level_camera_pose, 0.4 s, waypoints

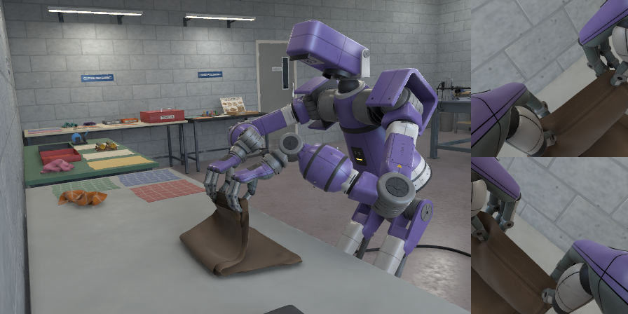R -70 333 1154, -23 96 -19, -74 -29 -60, 0, tips 16 46 121, 16 59 125, 4 58 125, -13 52 122. L -7 332 1036, -28 96 -8, 92 29 26, 0, tips 16 -47 121, 25 -57 126, 4 -58 126, -12 -51 122. Base. Camera 1257, -1 18 98, 100 5 0
R482583539477596481426471440000t500500500i500500500m500500500r500500500 L498583509472596492592529526000t500500500i500500500m500500500r500500500 B500500500

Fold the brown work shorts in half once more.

R485585540464590474432456442000t503524487i504478491m501491495 L501585510458590485586544525000t504476487i494521490m501511495
